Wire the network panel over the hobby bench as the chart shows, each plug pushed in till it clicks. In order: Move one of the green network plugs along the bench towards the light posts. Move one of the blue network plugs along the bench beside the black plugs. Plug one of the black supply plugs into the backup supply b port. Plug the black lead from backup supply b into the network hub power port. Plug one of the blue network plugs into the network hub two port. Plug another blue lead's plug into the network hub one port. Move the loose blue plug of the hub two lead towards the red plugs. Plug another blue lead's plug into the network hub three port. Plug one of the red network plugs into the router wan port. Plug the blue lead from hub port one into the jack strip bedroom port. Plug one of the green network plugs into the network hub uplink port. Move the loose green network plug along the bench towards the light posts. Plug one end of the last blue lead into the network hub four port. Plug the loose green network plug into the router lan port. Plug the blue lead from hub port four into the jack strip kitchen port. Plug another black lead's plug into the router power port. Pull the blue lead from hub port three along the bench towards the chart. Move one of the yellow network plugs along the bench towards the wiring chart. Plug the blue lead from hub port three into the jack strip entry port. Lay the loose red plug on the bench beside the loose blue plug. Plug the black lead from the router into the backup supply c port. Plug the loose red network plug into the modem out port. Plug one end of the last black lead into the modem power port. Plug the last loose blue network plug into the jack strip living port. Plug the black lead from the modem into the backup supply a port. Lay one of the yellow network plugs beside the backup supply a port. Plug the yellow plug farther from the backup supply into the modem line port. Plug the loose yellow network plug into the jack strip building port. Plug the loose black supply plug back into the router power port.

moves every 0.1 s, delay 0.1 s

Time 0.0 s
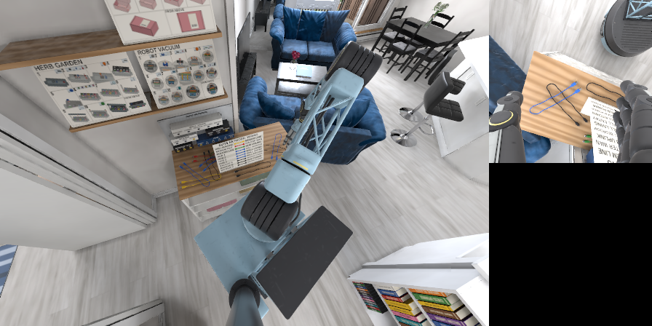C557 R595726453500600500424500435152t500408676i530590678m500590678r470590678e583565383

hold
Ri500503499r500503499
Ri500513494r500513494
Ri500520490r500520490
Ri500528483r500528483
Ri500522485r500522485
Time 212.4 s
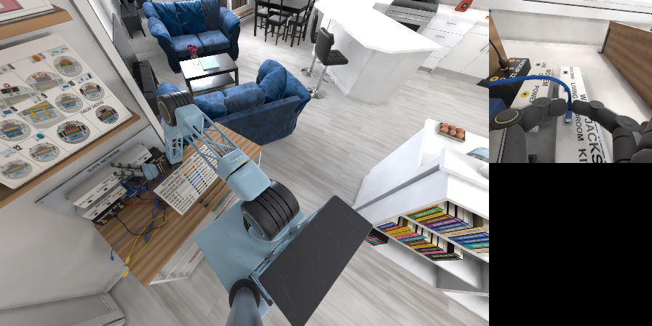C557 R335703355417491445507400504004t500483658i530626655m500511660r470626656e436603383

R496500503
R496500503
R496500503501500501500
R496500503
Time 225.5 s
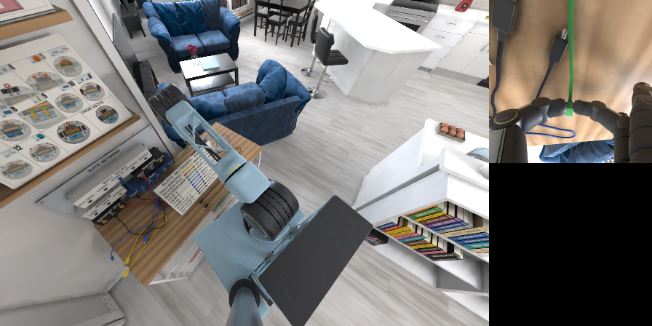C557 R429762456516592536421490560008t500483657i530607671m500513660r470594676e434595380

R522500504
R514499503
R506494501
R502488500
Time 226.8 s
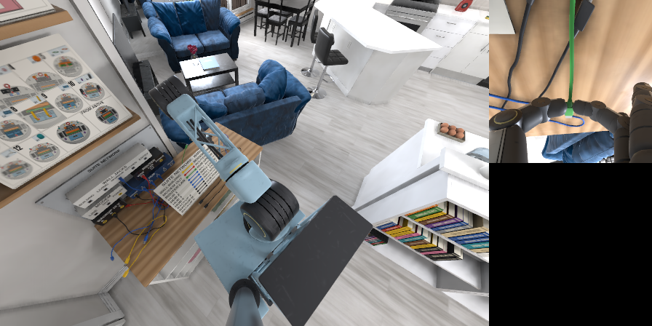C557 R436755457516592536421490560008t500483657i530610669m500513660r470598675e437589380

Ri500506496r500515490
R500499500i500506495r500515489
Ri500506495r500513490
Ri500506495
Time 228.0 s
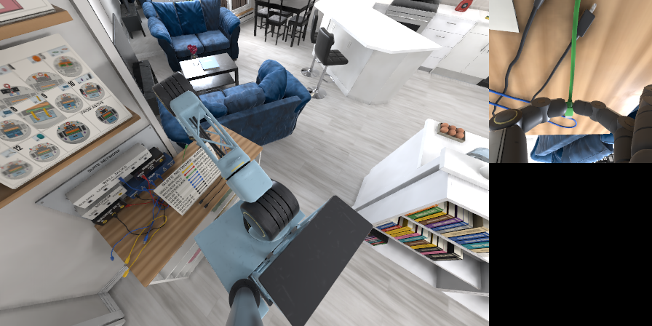C557 R432753457511593535412494546008t500483657i530618663m500513660r470626656e441586383

R478488493496471498500
R478489491496469498500
R478490490497468498500
R478492486498467499500
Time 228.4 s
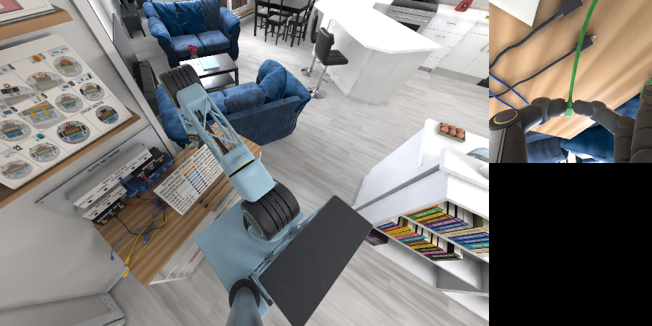C557 R422748453500595532400499502008t500483657i530618663m500513660r470626656e448580386

R477493483499467500500
R476494479499468501500
R474494476499469501500
R471494472500470501500
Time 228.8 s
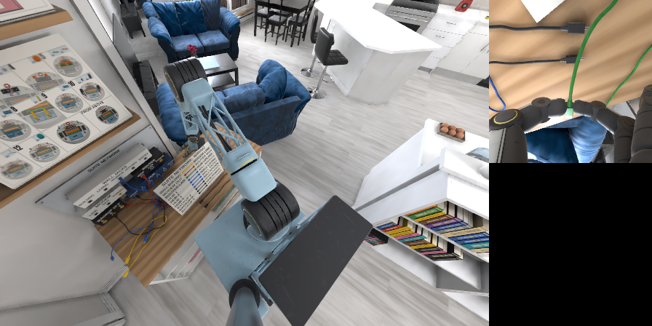C557 R411745444485595528411499455008t500483657i530618663m500513660r470626656e453575387

R469495467500473501500
R466497463500477501500
R465498461499481502500
R465501460499485502500
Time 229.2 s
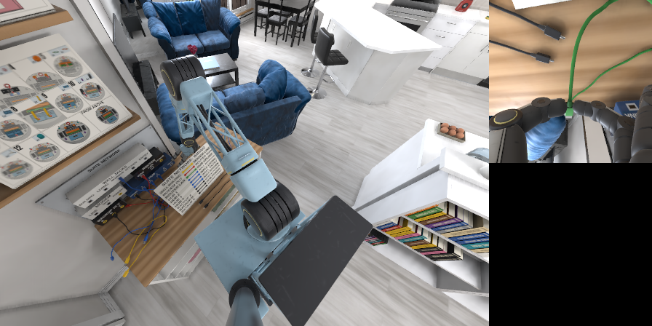C557 R396744429475595520433498426008t500483657i530618663m500513660r470626656e450573383

R465503460499489502500
R466507462500493502500
R471511467500496502500
R475515475501498502500
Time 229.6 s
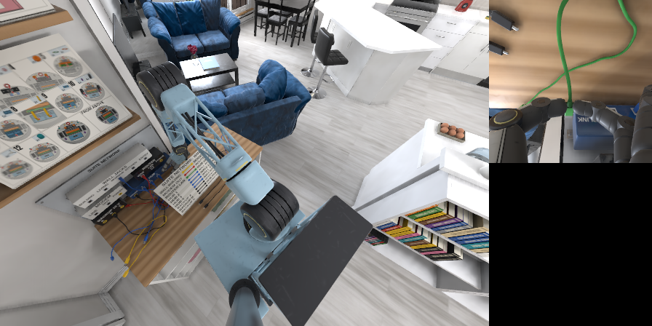C557 R382747413470594516443496418008t500483657i530618663m500513660r470626656e433575369

R481516484501500502500
R488512493502500502500
R494508498502500502500
R497504500
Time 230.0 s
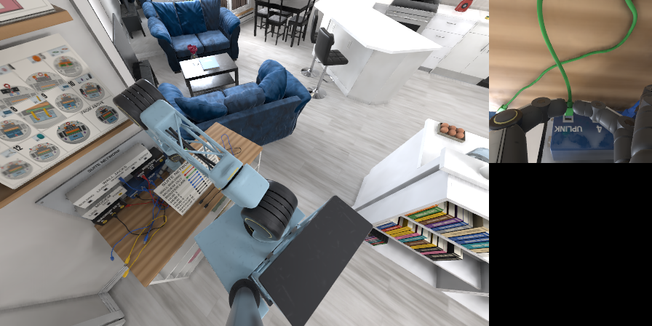C557 R376752408467593518443496418008t500483657i530618663m500513660r470626655e421581357

hold
hold
hold
hold
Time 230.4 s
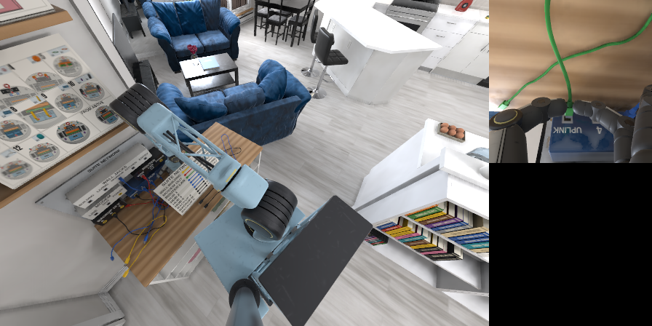C557 R376753409467592518443496418008t500483657i530618663m500513660r470626655e420582357

hold
hold
hold
hold
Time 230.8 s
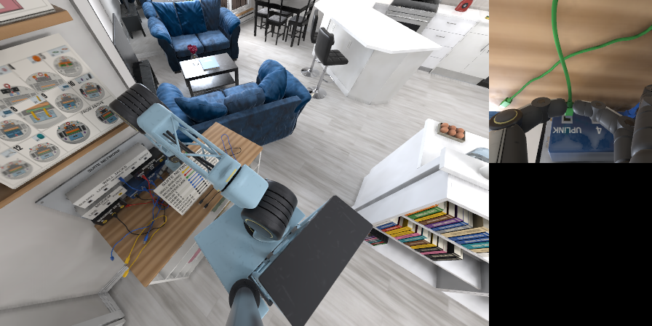C557 R376753409467593518443496418008t500483657i530618663m500513660r470626655e420582357

hold
hold
hold
R499500502501500500500
